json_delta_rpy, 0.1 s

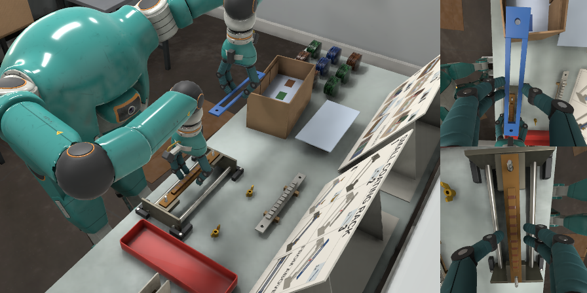R 373 -18 60, 1 -2 -100, -100 1 -1, 32, tips 0 -25 146, 12 24 147, -12 24 147. L 375 191 193, 0 0 -100, 100 -2 0, 24, tips 0 21 145, 12 -20 147, -12 -20 146. Base. Camera 867 -608 858, -42 61 -68, 83 56 -1

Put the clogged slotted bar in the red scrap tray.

{"right": {"grip": 0.18, "thumb": {"thumb_x": 0.0, "thumb_y": 2.6, "thumb_z": 0.0}, "index": {"index_x": 0.0, "index_y": -2.6, "index_z": 0.0}, "middle": {"middle_x": 0.0, "middle_y": -2.6, "middle_z": 0.0}}, "left": {"grip": 0.07}}
